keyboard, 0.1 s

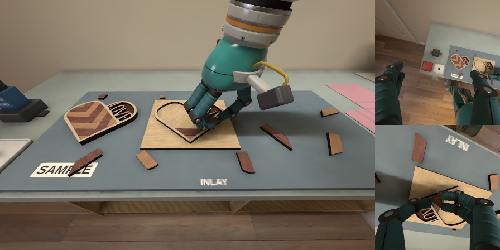R 53 177 186, -10 99 10, -92 -6 -39, 15, tips 0 -18 130, 12 13 131, -12 13 131. L -433 -258 134, -7 91 41, 99 0 17, 126, tips 0 75 145, 12 -74 147, -12 -74 147. Base. Head 0 45. Camera 239, 0 71 71, 100 0 0

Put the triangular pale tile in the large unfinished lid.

R> a1 f5 w8 k2 e5 x15
